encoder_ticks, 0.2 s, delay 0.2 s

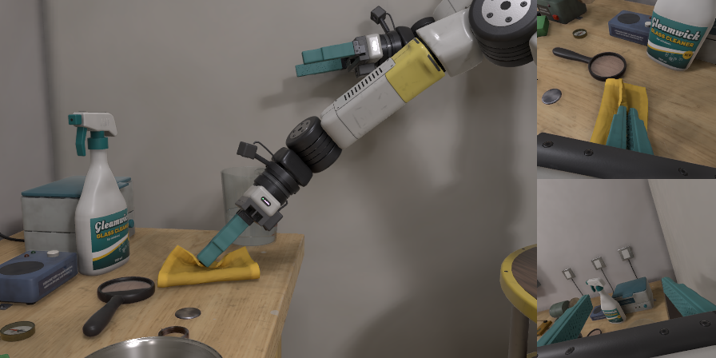R joints 57 -7 0 131 106 53 54, 502 -465 1235, 98 -8 -17, -11 -98 -17, 110. L joints -62 65 -32 78 141 -26 77, 717 -254 912, 72 11 -69, -1 -99 -17, 4. Camera 755 584 1184, -16 -97 -17, -99 17 0
2694,1970,2044,3540,3257,2650,2659,110,1337,2786,1682,2936,3656,1750,2924,4

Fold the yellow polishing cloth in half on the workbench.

2694,1970,2044,3540,3257,2649,2659,110,1336,2785,1681,2937,3656,1748,2924,27
